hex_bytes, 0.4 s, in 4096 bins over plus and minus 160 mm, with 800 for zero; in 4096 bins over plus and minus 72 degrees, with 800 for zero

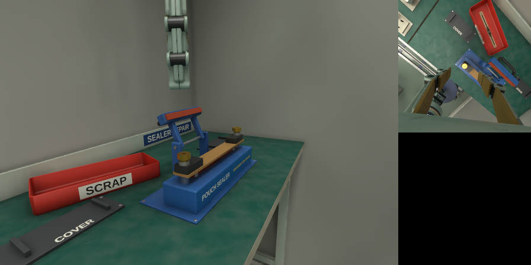R -35 -12 412, 0 100 0, -5 0 100, 90. Camera 257, -1 23 97, 100 3 0

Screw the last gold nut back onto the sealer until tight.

done
